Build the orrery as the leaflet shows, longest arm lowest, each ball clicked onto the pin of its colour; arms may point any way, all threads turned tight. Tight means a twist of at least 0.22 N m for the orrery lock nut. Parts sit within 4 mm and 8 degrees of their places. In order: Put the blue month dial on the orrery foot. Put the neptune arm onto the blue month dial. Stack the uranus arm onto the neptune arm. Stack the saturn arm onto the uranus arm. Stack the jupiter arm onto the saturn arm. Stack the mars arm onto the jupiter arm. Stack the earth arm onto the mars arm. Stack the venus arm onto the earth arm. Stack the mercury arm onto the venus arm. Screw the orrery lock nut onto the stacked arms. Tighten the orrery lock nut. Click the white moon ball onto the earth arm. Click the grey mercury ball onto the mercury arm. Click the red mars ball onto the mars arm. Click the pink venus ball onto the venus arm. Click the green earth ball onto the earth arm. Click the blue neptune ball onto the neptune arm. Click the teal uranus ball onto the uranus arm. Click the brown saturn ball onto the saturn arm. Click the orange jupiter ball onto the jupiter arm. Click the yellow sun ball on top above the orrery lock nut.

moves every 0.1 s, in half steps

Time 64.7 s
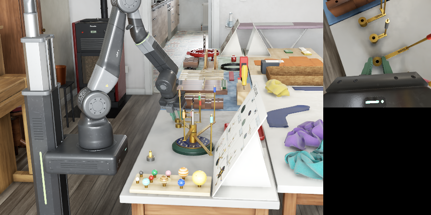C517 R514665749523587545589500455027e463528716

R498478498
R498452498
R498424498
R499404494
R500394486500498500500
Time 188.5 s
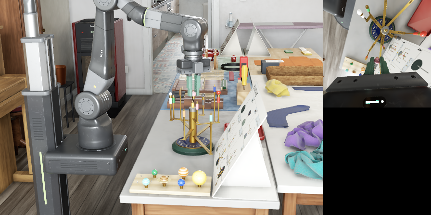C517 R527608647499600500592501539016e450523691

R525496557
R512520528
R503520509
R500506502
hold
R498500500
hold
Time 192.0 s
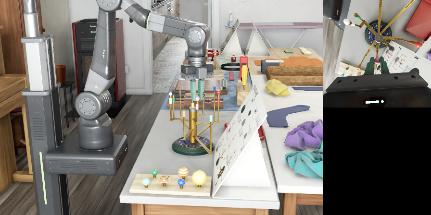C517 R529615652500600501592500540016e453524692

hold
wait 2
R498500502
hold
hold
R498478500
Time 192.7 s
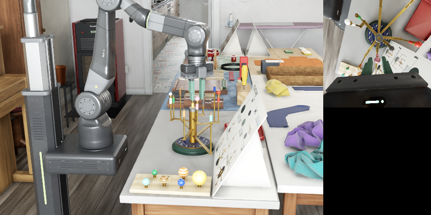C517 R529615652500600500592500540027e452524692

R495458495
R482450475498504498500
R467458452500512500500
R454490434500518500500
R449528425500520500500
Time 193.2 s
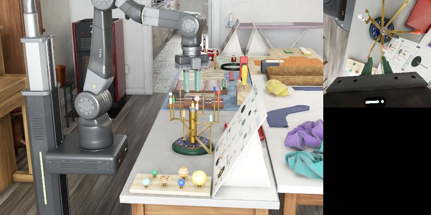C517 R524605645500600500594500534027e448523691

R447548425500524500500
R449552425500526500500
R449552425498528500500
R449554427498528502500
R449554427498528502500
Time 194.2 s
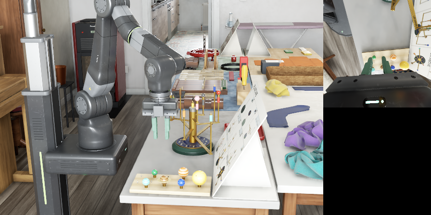C517 R496636602501600501598499483027e455529670

R467578454498518502500
R478580470498514500500
R488564486498508500500
R496544497
R500522502
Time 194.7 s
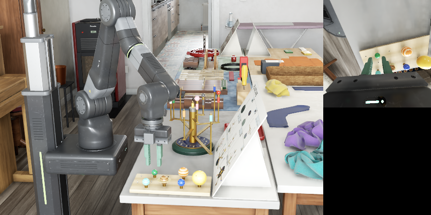C517 R490654595500600500596500472027e460535658

R500506502500500500500
hold
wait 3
R500498502
R502496502
hold
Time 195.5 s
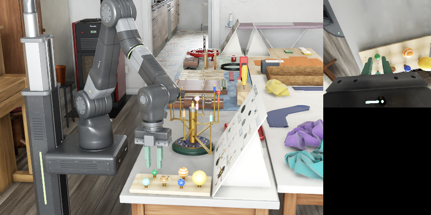C517 R491655595500600500596500472027e461535658

hold
R498500502
hold
R500506502
R499518504
R499526504
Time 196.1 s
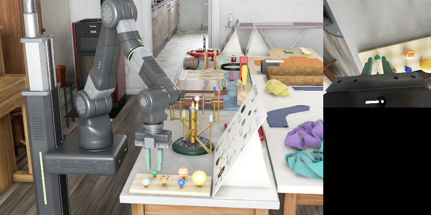C517 R491658595500600500596500472027e462536657

R498526502
R498520502
R500510502
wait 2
R498498502500500500473
hold
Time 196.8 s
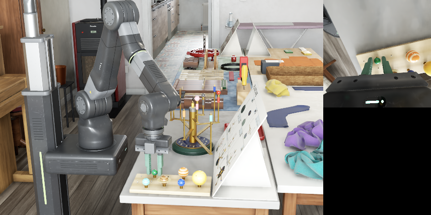C517 R491662595500600500596500472027e463538655

hold
hold
hold
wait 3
R500488502
R500478502
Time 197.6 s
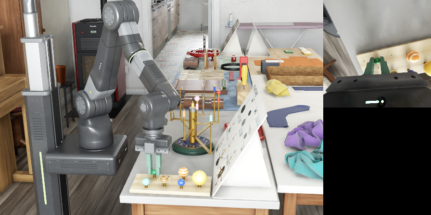C517 R491661595500600500596500472017e463537655

R500464502
R500450502
R501428508
R503412521
R504406535
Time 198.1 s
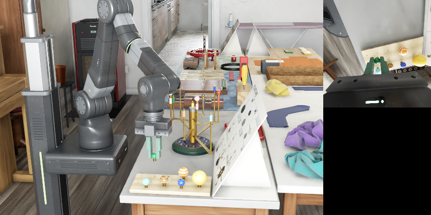C517 R491645597500600500596500472017e457531664

R508410550
R512420565
R514430575
R517440584
R518448588
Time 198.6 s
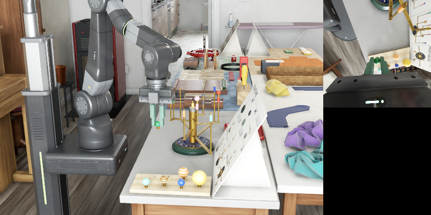C517 R495624614500600500596500472017e446524682

R520456592
R519462596
R519466598
R518468600
R520470600
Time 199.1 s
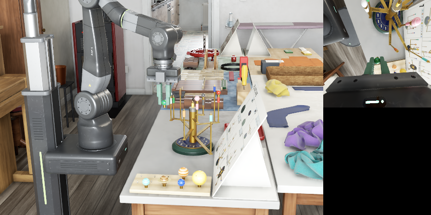C517 R500614637500600500596500472017e434521696

R520474600
R521476599
R523478599
R523484599
R520494592
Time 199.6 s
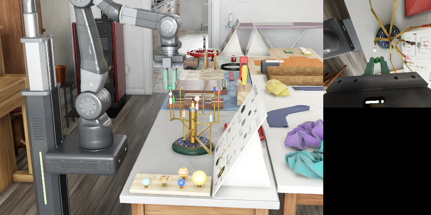C517 R506607667500600499596500472017e425520700

R512510563
R507524532
R504520511
hold
R500500500
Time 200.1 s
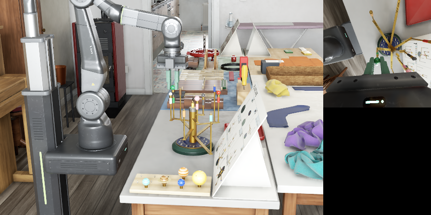C517 R508610676500600500596500472017e425520700

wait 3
R500500500
hold
R500502498
hold
R500500500
hold
R500502502500500502500
R500510502501500506500
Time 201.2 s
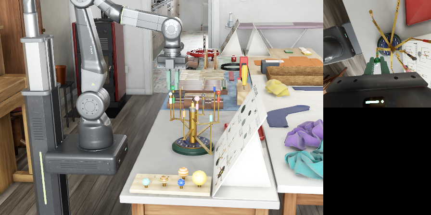C517 R508611676499600500596501472017e425520700

R500514502503500507500
R500514500
R498510500
R498508500
R500506500
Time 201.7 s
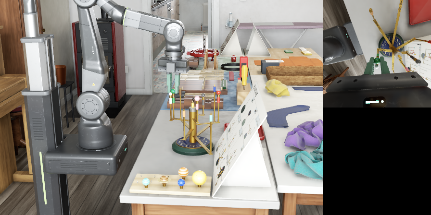C517 R508614676496600502596504472017e428520700

hold
hold
hold
R498506500
R498512500
R500514502
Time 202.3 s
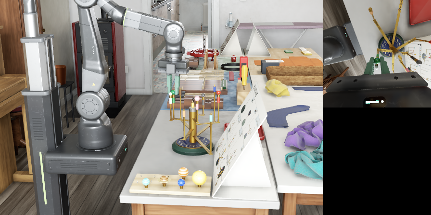C517 R508615676497600502596504472017e429520700

R500518502
hold
hold
R498506500
R498496500
R498494500
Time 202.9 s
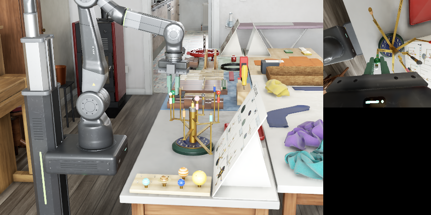C517 R508615676497600502596504472017e429521700

hold
hold
R498492502500500502511
hold
R498492502500500500500
hold
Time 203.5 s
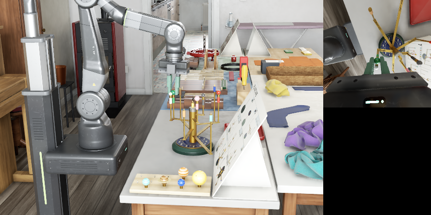C517 R508615676496600502596504472025e429520700

hold
R500500500
hold
hold
R499482492
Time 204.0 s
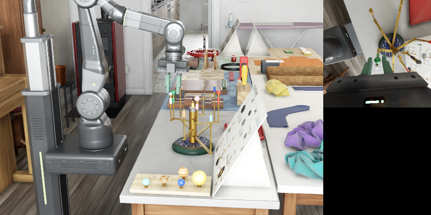C517 R508614676496600502596504472028e428520700

R502466476500496500500
R503474442500488498500
R504494410500478498500
R503510393500472500500
R503518391500468500500
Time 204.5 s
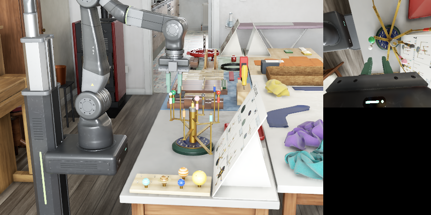C517 R509610658497600502599504486028e434521698

R505522391500464498500
R505522393498462498503
R505522393498462500500
R505522395498464500500
R504522397500464498500
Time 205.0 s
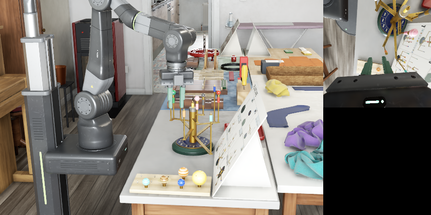C517 R510616629497600501598502520028e448523687

R502520399500462498504
R504520399498462498500
R504522399498462498500
R504522397498462498500
R505522395498464498500
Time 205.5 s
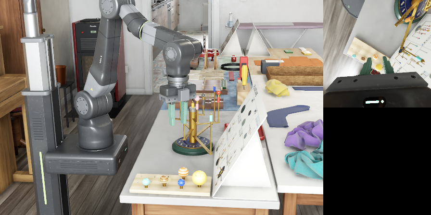C517 R511622601499600501585500553032e460530670

R504530397498464498500
R503542403498466500500
R501562419498468500500
R502580438498472498500
R502592462498478498500
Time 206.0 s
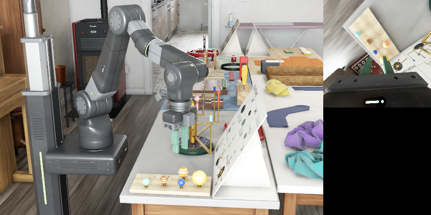C517 R512634578499600501566500575032e469542650

R501594482498486500500
R499576496
R498550502
R499522504
R499506504
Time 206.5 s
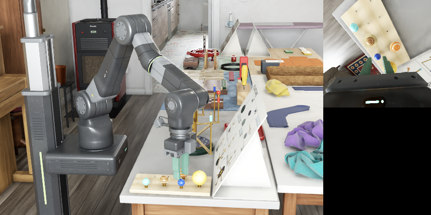C517 R512654574499600501559500580032e474549644

hold
hold
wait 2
R498496502
hold
R497496504
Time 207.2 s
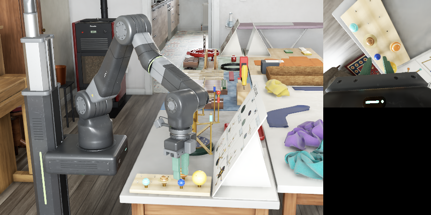C517 R512654574499600500560500580032e474549644

hold
hold
hold
R500512502
R500526502
R500530502
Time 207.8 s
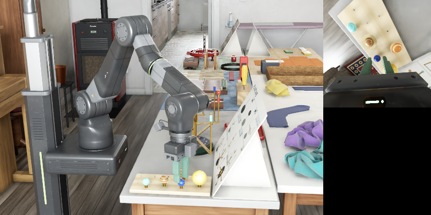C517 R512658574499600500560500580032e475550644

R498526502
R498516502
hold
hold
R500498502500500498468
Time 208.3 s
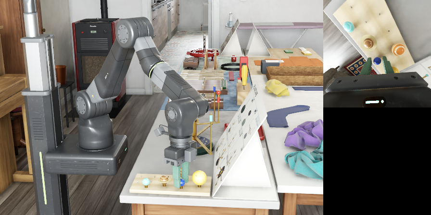C517 R512661574500600500560500580032e476551642

hold
hold
hold
hold
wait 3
R498488502
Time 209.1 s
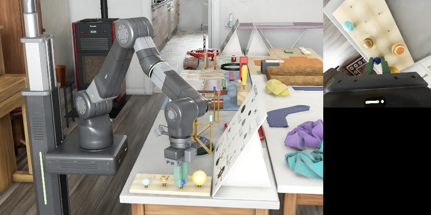C517 R512661574500600501560499580020e475551642

R498476502
R498462502
R500448502
R501426506
R502406512
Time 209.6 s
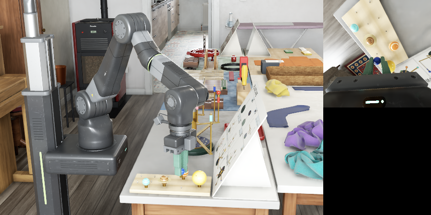C517 R512649574500600500560499580020e472547646

R504398525
R508400536
R512408551500500502500
R516418565
R518430578
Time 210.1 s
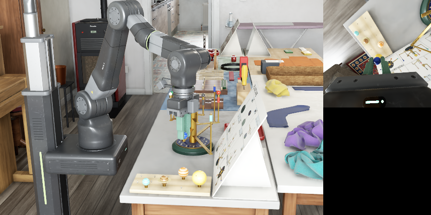C517 R515624586500600500560500580020e466537659

R521442586
R524456593
R525466597
R526474601
R526480603
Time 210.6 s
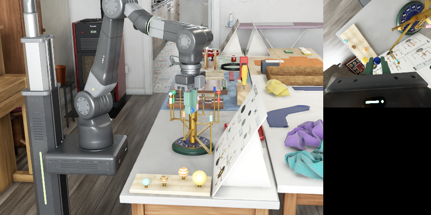C517 R522613611499600500560501580020e461529675

R526482603
R528484602
R528484602
R526486603
R526484603
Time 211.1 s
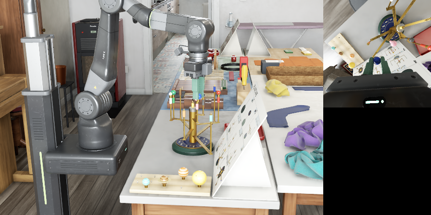C517 R530608638499600500560501580020e456525688

R526484603
R526484601
R526486601
R526486601
R526484601
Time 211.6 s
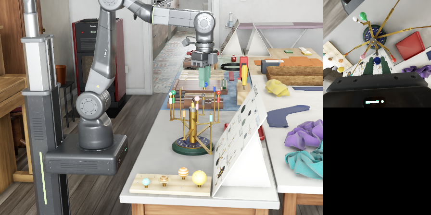C517 R538605666499600500560501580020e453524696

R528484602
R528486602
R526488601
R526490601
R526494601
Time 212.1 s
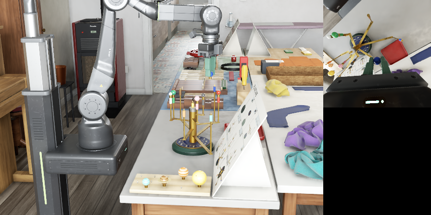C517 R545601691499600500560501580020e456524703

R526502601
R525518595
R523530583
R514540551
R503538519
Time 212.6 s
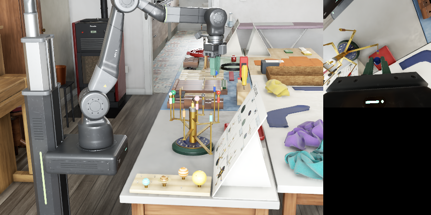C517 R552607717499600500560501580020e463527710

R498524502
hold
hold
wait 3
R496498497
hold
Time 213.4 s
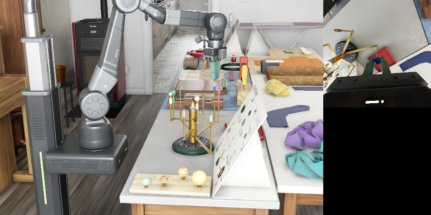C517 R552610717500600500560500580020e463527710

R498500498
hold
hold
R496506499
R494514501
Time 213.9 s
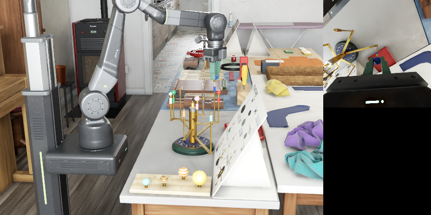C517 R552611717500600500560500580020e463527710

R496514501
R498510500
R498508500
R498506500
hold
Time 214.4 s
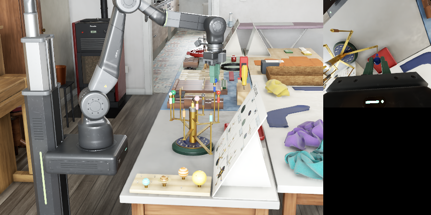C517 R552614717500600500560500580020e464528710

hold
hold
R498506500
R498512500
R498514500
R496518499
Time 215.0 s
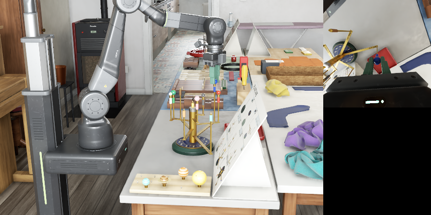C517 R552615718500600500560500580020e464528710

R496518497
R496514497
R496502497
R496492497
R496492499
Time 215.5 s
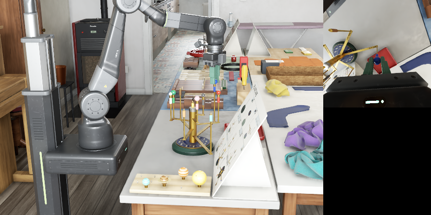C517 R552615717500600500560500580020e464528710

hold
hold
R496492499500500500511
hold
hold
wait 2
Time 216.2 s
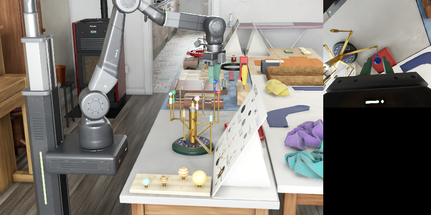C517 R551614717500600500560500580031e463527710

hold
hold
hold
hold
R498476498
R495454491
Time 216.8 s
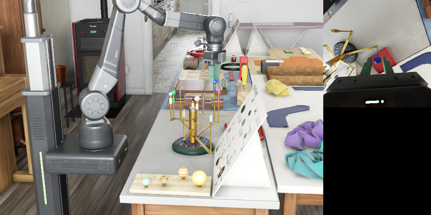C517 R552613717500600500560500580031e463527710

R480444462
R466446434
R457462412
R453480403
R451496401
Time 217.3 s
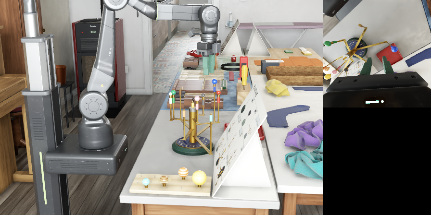C517 R543601699500600501560499580031e453524703

R451504401
R453508401
R453510401
R451512401
R451514399
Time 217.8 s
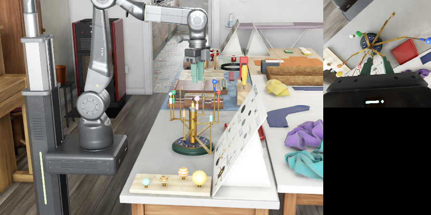C517 R532603675500600501560499580031e444522698

R453514399
R453514401
R453514401
R453514401
R453514401
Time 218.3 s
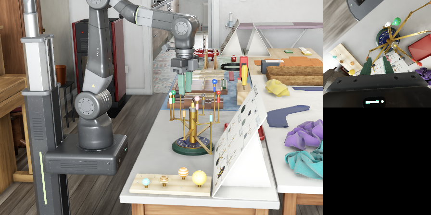C517 R517608646500600501560499580031e443522693

R451514401
R451514401
R453514401
R455514400
R453514399
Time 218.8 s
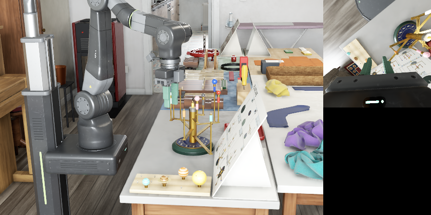C517 R504611619500600501560499580031e447523684

R453518401
R455522404
R456530406
R456542408
R459556414
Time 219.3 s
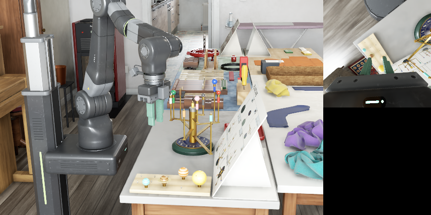C517 R492619592500600501559499580031e451528669

R465566426
R471580441
R477592454
R486600471
R494596487
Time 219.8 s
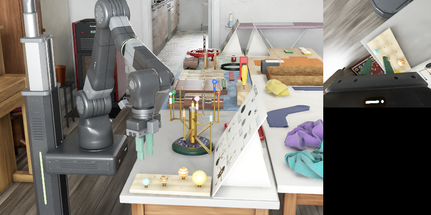C517 R485642577500600501560499580031e457537652

R497574495
R498548500
R500524502498500500500
R500506502
hold
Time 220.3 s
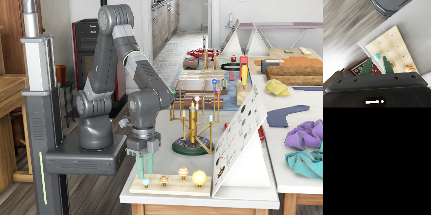C517 R484654576500600500559500580031e460540647

hold
hold
hold
R501498504
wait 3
R499512504
